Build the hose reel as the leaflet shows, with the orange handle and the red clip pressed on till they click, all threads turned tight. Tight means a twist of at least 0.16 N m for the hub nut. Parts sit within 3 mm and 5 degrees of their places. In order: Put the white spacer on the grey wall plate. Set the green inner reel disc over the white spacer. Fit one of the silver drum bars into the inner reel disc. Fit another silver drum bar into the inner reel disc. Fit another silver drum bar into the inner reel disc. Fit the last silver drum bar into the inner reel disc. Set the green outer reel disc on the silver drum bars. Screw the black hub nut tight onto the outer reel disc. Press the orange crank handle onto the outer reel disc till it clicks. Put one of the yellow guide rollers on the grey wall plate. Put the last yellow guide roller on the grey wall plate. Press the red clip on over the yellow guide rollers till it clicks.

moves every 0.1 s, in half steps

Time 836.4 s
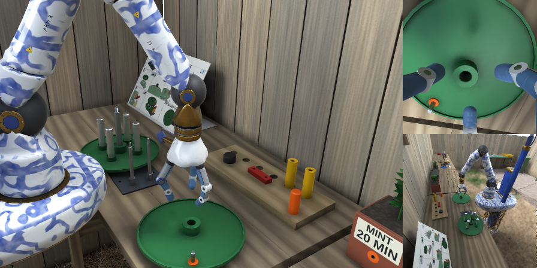C525 R496625433499600501597501526062t500461647i534520646m467520647e447495433

R519558463498512500500
R508546483
R503524496
R500506500500500498500
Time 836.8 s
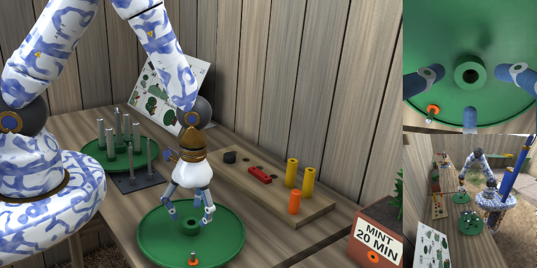C525 R498633429498600500597502522062t500461647i534520646m467520647e456500432

hold
hold
R502512500
R502524500500500498500
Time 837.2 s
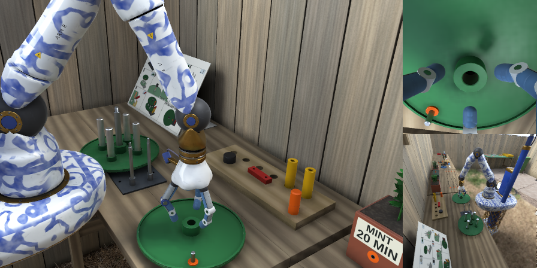C525 R498634429499600500597501522062t500461647i534520646m467520647e457501432

R500528500
R500528500t500503500i498499500m503498500
R500524500t500505500i496498500m505497500
R500518500t500505500
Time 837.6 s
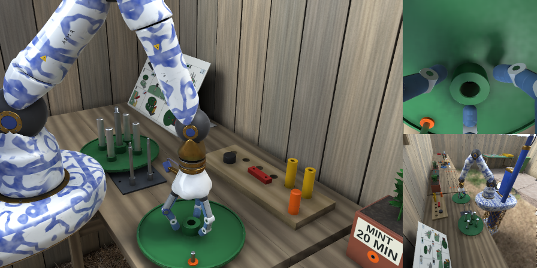C525 R498641429500600500598501522055t500464647i531518646m470518647e462504432

R500510500t500505500i496498500m505497500
Rt500505500i496498500m505497500
Rt500505500i496498500m505497500
Rt500505500i496498500m505497500
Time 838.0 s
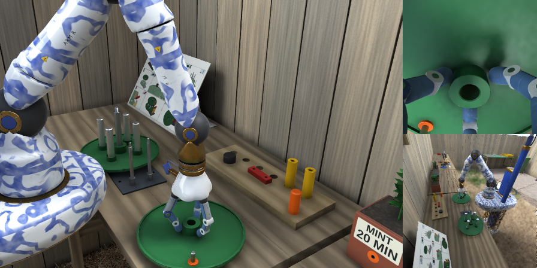C525 R498641429500600500598500522044t500470647i527516646m475514647e463505432

Rt500505500i496498500m505497500
Rt500501500i497497500m505497500
Rt500499500i496497501m500500499
Rt500509497i491495497m511494495
Rt500518493i482490491m520488489
Rt500518493i481489490m521487489
R500496500i482490491m520488490
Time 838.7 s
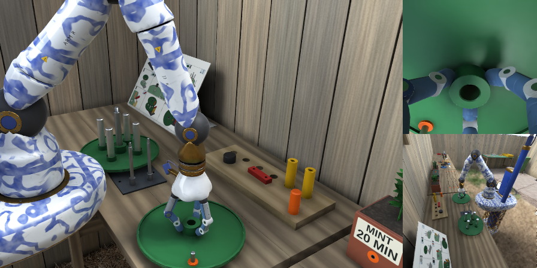C525 R498642429500600500598500522037t500473646i523514646m478513646e463505432

R500480502t500516494
R498458502
R497432510
R493414523502498500500t500518493i480488490m522487489
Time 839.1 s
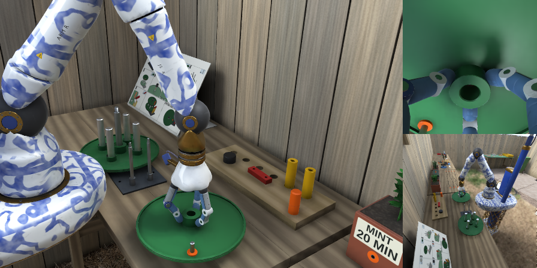C525 R498633430500600500598500522037t500473646i523514646m478513646e456500433

R487410542500494500500t500520492i478486488m524485487
R482414559500492500500t500522490i475485485m527484484
R478424574500492500500
R472434580500490502500i475485486
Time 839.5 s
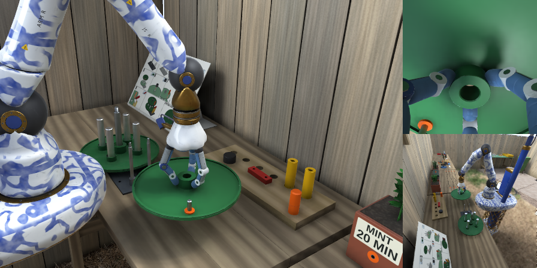C525 R495616440501600500596499527036t500474646i523514646m478513646e439492435

R467442585500490502500
R465450587500490500500
R462454590500488500500
R458458590502488502500
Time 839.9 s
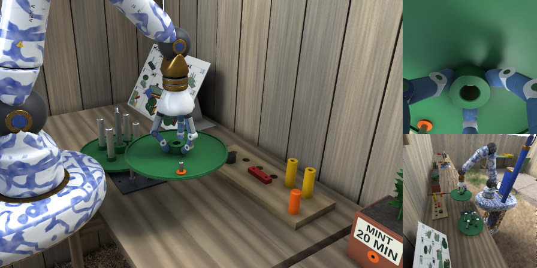C525 R488604460500600499594500534036t500474646i523514646m478513646e428489436

R453464589502488502500
R451468589502486500500
R447470590502486500500
R443474588500488502500
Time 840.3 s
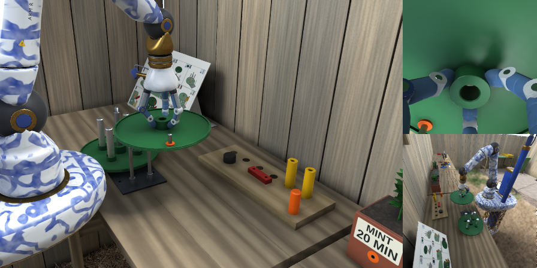C525 R476596482500600500589500545036t500474646i523514646m478513646e423488438

R441476587500488502500
R437478585502486500500
R432482582502486500500
R430486580502488502500
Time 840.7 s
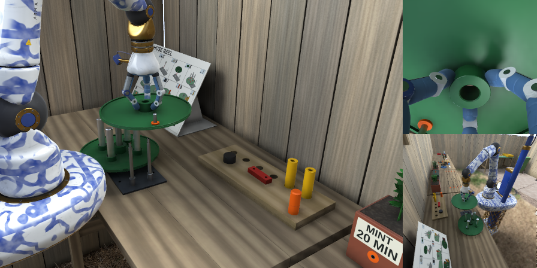C525 R461591501501600500584500554036t500474646i523514646m478513646e421488442

R429488576502488502500
R427490572500486500500
R424494569500486500500m526484485
R430500562502488502500
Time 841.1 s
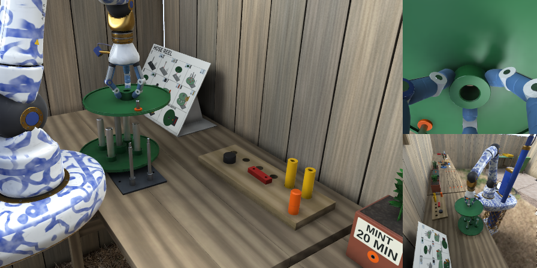C525 R445589518501600499579500562036t500474646i523514646m478513646e422490449

R446506546502492502500
R463508527502494502500
R482506513
hold
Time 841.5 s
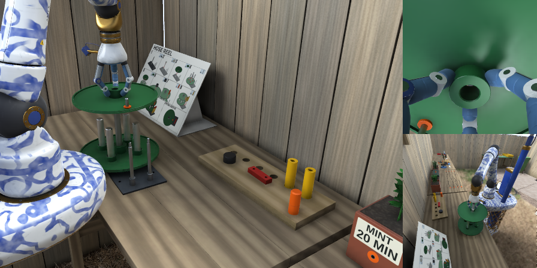C525 R436591525500600500576500565036t500474646i523514646m478513646e422491453

R500498500
hold
hold
R502506500498498500500
R502514500494494503500
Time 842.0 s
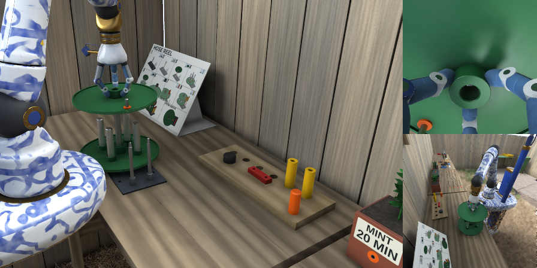C525 R436592525500600500575500566036t500474646i523514646m478513646e422491454

R502520500
R500522500
R500522500
R500522498
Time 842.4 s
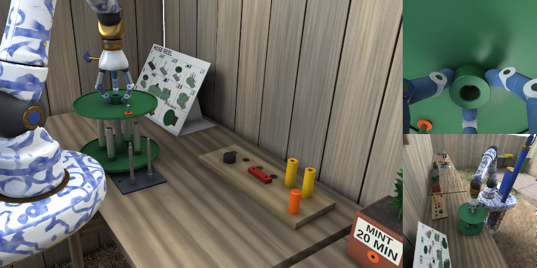C525 R436596525498600498574503567036t500474646i523514646m478513646e424493457

R500524500
R500524500i476484486
R500526500
R500526498
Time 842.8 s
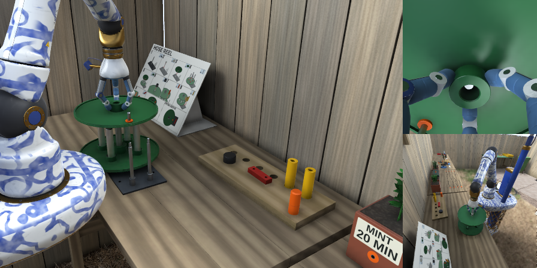C525 R436603525498600498574503567036t500474646i523514646m478513646e425494460

R500524500
R502522500
R502520500
R500516500
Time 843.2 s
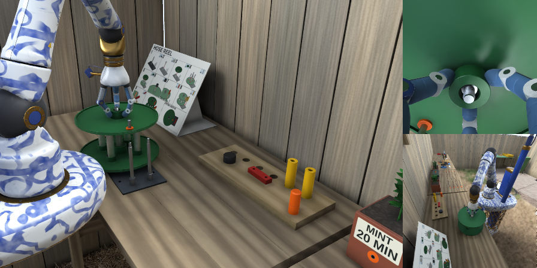C525 R436609525498600498574503567036t500473646i523514646m478512646e427496463

R500508500
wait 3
R500498500t500511496i487492494m514492494
Rt500500501i499500500m501500500
Rt500499500i501500500m499500500
Rt500499500i501501500m499501500
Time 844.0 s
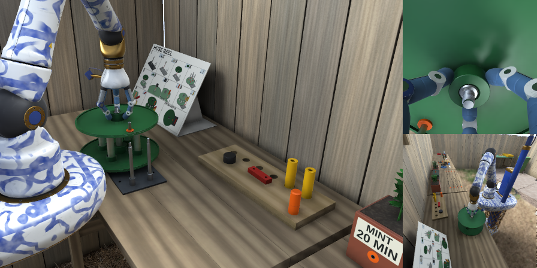C525 R436610525499600498574502567041t500471647i525515646m476513647e427496463

Rt500499499i501501500m499501500
Rt500498499i502501499m498501499
Rt500492500i507504500m492505500
Rt500492500
hold
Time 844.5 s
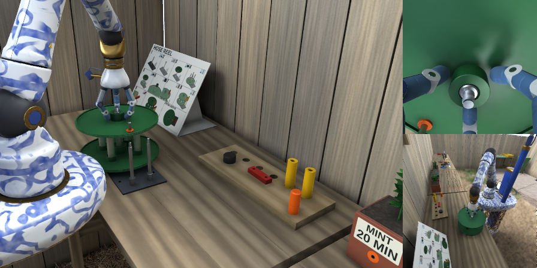C525 R436610525499600498574502567054t500464647i530518646m470517647e427496463

Rt500498500
hold
Ri501500500
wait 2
R500480500
R504462499500496500500
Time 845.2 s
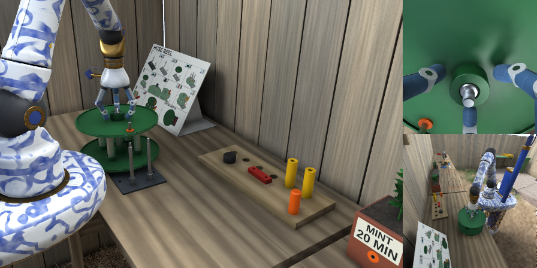C525 R436610525498600498574503567059t500462647i532519646m468519647e427496462

R520460497500486500500
R536466495500474500500t500501500m501499500
R544476496500466500500i499499500
R546486496500464500500
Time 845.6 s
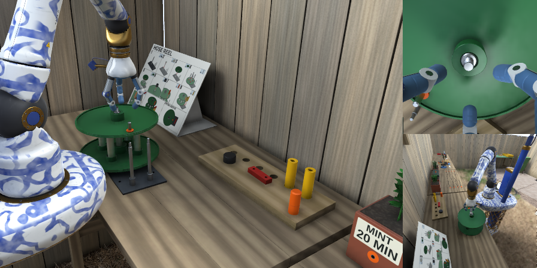C525 R442601524499600498563502577058t500463647i532519646m468518647e428494458

R546492496500464500500
R548496496500464500500
R548498494500464500500
R546500494500464500500
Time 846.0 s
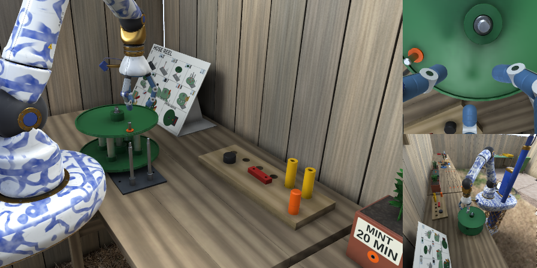C525 R453600523499600498536502593057t500463647i531518646m469518647e432495458

R546502496500464500500
R548502496500464500500m500501500
R550504493500464498500
R548504496500464498500
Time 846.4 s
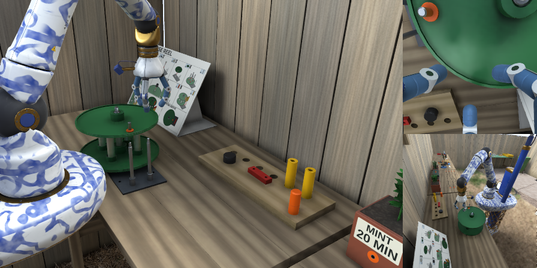C525 R464601522499600498509502600057t500463647i531518646m469518647e438497457

R546504496500464500500
R548506494500464500500
R548508494500464500500
R546508496502464500500
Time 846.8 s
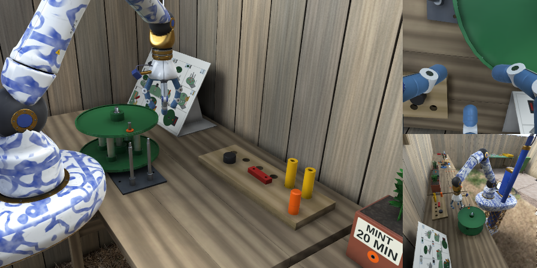C525 R475602521499600498480501598057t500463647i531518646m469519647e444500457

R546508496502464500500e535514493
R548510494500464500500
R548512494500464500500
R546512496500464500500
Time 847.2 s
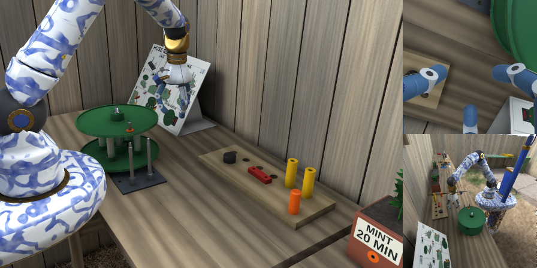C525 R485604520499600499454500589057t500463647i531518646m469519647e452503456

R546512496500466498500
R548512494500464498500
R546514496502464500500
R548516496502464500500
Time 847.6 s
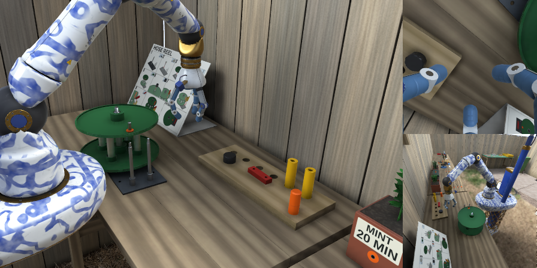C525 R496607519499600499431500572057t500463647i531518646m469519647e459508456

R548516494500464500500
R548518494500464500500
R546520496500464500500
R546522496500464498500
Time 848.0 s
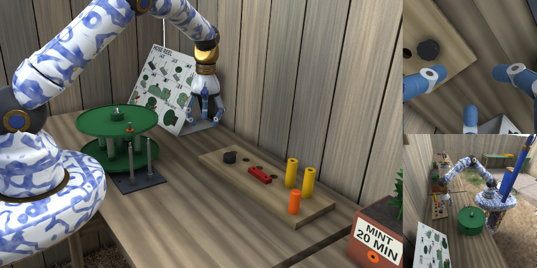C525 R506612517499600499413499550057t500463647i531518646m469519647e467515456

R546524496502466498500
R548526496502466500500
R548530494500464500500
R548536494500464498500
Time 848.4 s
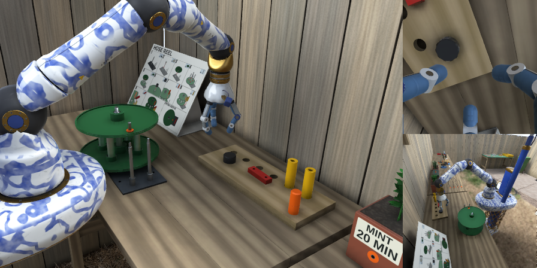C525 R517618516499600499403499524057t500463647i531518646m469519647e474523456

R546546496500464498500
R540552497500468500500
R528554498502478500500
R516548498502488498500
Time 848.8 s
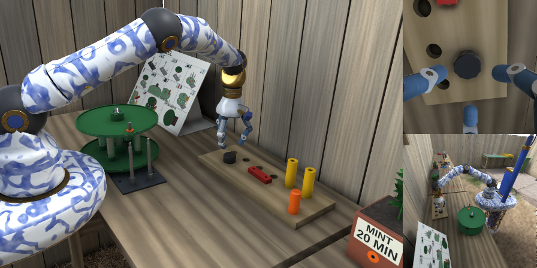C525 R525627515499600499400499503057t500463647i531518646m469519647e480534457

R506526499
hold
hold
R500498498500500500500
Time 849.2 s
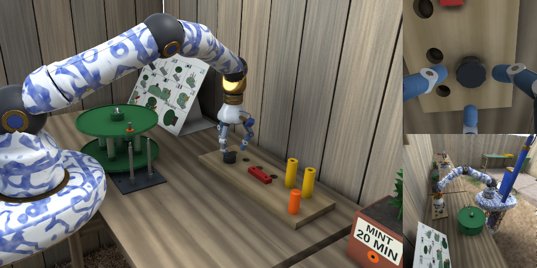C525 R526632515499600500400499499057t500463647i531518646m469519647e481536457

hold
R500502500
R498512500
R498524500
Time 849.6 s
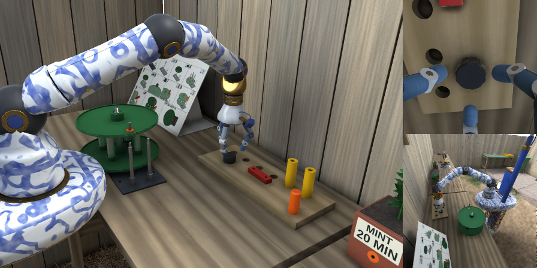C525 R526634515499600500400499499057t500463647i531518646m469519647e481537457

R498530498500498502500
R500530498t500503500i498499500m502498500
R500526500t500505500i496498500m504497500
R500520500t500505500m504497500
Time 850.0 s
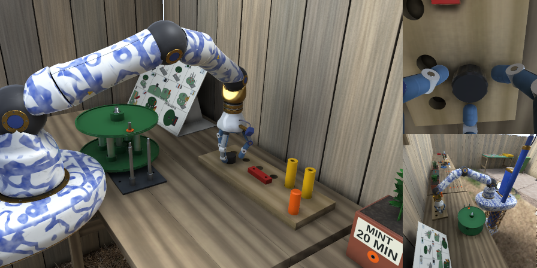C525 R526640515498600500400498498052t500466647i530517646m471517647e482540458

R500510500t500505500i496498500m505497500
Rt500505500i496498500m505497500
Rt500505500i496498500m505497500
Rt500505500i496498500m505497500
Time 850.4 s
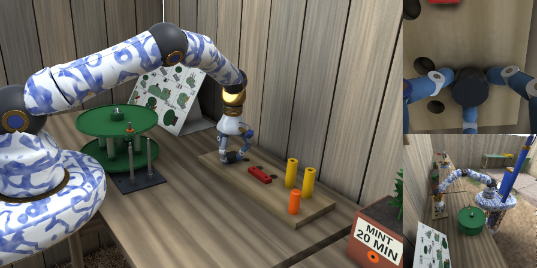C525 R526641515498600500400498498042t500471647i526515646m475514647e482541458

Rt500505500i496498500m505497500
Rt500503499i497498499m504498498
Rt500507497i491494496m510494495
Rt500512495i485491493m515491492
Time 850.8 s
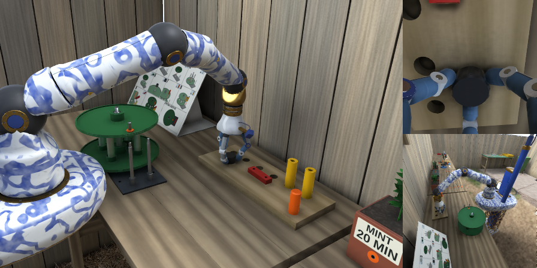C525 R526641515498600500400498498037t500474647i524514646m478513647e482541458

R500498500t500513495i484491493m516491493
R496482501
R490462501502498500500i485492494m515491493
R470448502500490500500t500508497i490494496m511494496
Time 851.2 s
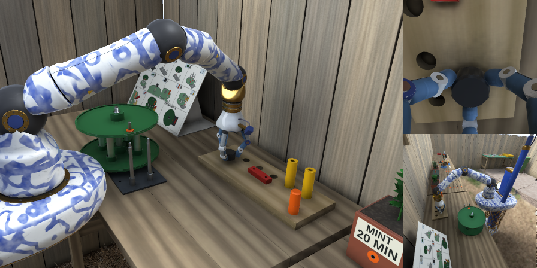C525 R525639515499600500400499498036t500474647i523514646m478513646e481538457

R450438505500482500500
R432436507500476500500t500509496m512494495
R422438506500472500500t500510496i488493495m514492494
R416442507500470502500t500512495i486492494m515491493
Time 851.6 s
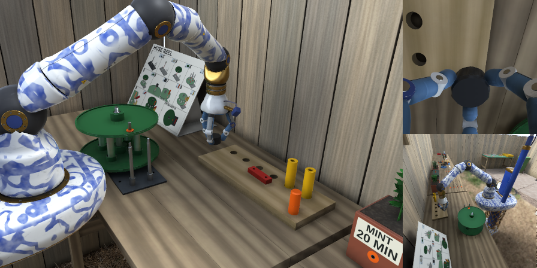C525 R513625517499600501401500483036t500474646i523514646m478513646e475524454

R412446508498468502500i486491493m516491492
R412448508498468502500i486491494
R412450508500468502500m516491493
R410452508500468502500
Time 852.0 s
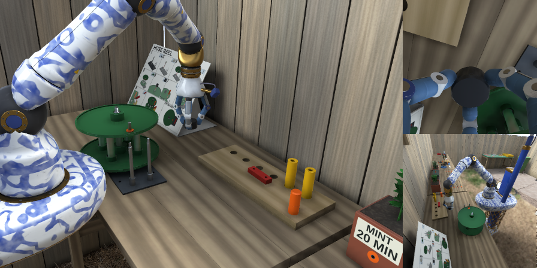C525 R492612519499600501410500457036t500475646i523513646m478513646e466512450

R408454508498468502500e466466488
R409458510498468500500e468470490
R407458511500466502500e465470493
R404460509500466502500e463472495
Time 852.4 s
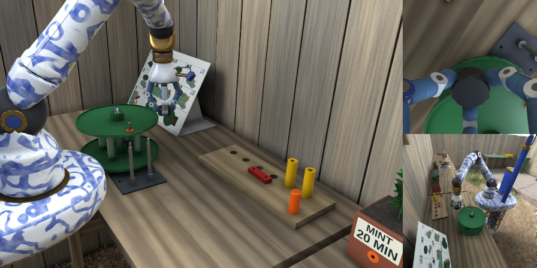C525 R471602521499600501423500436036t500475646i523513646m478513646e457504448

R404464509500466502500
R405468511498466502500
R407472511498466502500
R409480510500468502500
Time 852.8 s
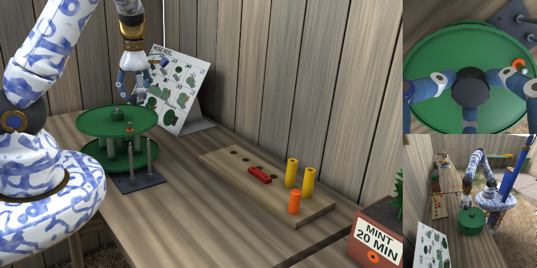C525 R450595523499600500442500418036t500475646i523513646m478513646e449499448

R416490507500470502500t500510496i488493495m513493494
R440506506500478500500t500509497i490494496m511494495
R464518505500486500500t500508497m511494496
R484514502500494502500
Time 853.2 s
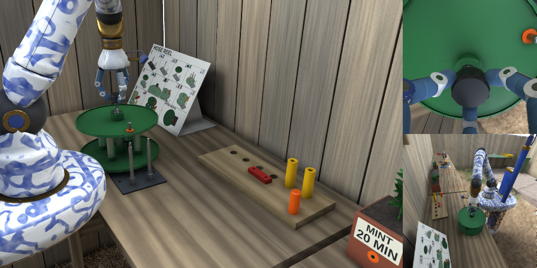C525 R436596524500600500457500410036t500474646i523514646m478513646e447498451

hold
hold
hold
R502510502
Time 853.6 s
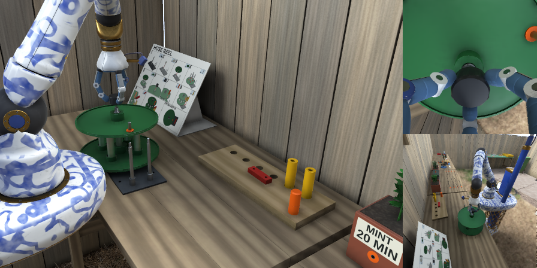C525 R436596524499600500458500409036t500474646i523514646m478513646e447499451

R503518504
R501520504
R500518502
R500516500
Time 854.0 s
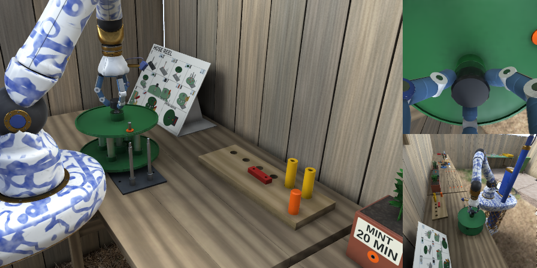C525 R436601525499600500458499409036t500474646i523514646m478513646e449500454

R500512500500506500500
R502508500500528500500i491493496
R502502500500554500500i490493496m513493495
R502500500500578500500t500510497i488492495m514492494
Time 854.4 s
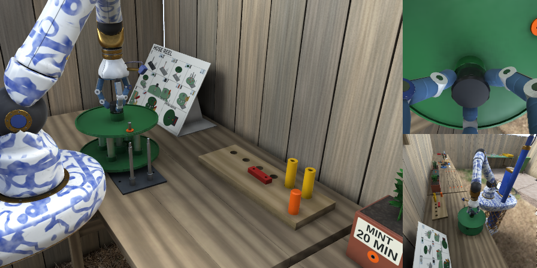C525 R436602525499600500439499420036t500475646i523513646m478513647e447500455

R502500500500596500500t500511496i486492494m516491493
R502500500500604500500m516490492
R502500500500606500500
R502500500500604500500i486491494
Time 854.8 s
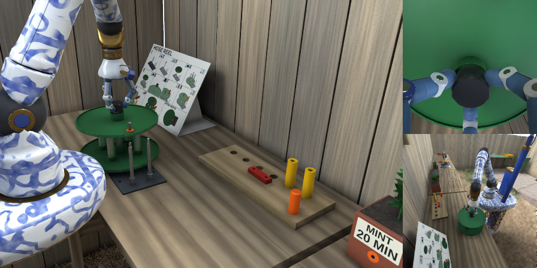C525 R436602525499600500403499475036t500475646i523514646m478513646e440497456

R502500500498604500500
R500500500498604500500
R500498500500604500500
R500498500500604500500
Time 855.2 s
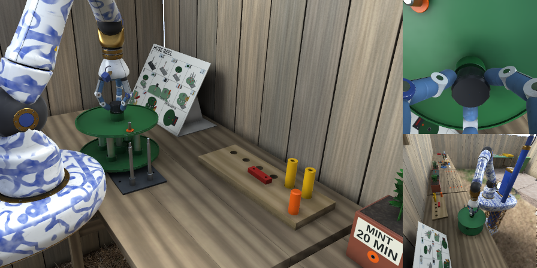C525 R436603525499600500421499561036t500475646i524513646m478513646e434495457

R500500500500604500500
R500500500500604500500t500512495i485493493
R500498500500604500500
R500498500500604500500
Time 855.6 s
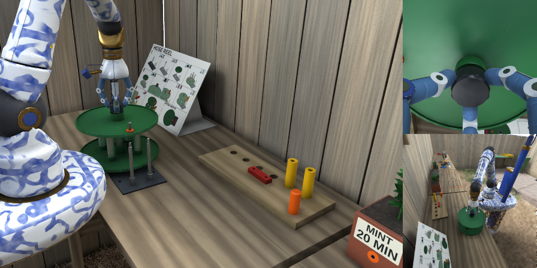C525 R436603525499600500489500599036t500474646i524513646m479513646e429494458

R500498502500606500500
R500498502500606500500
R500498502500604500500
R500498502500604500500
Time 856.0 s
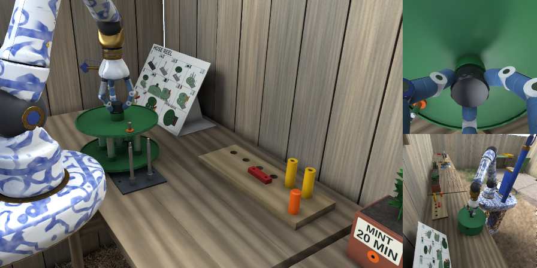C525 R436603525499600500565501576036t500474646i523513645m478512646e426494459

R500498502500602500500
R500498502500604500500
R500498502500606500500
R500498502500604500500
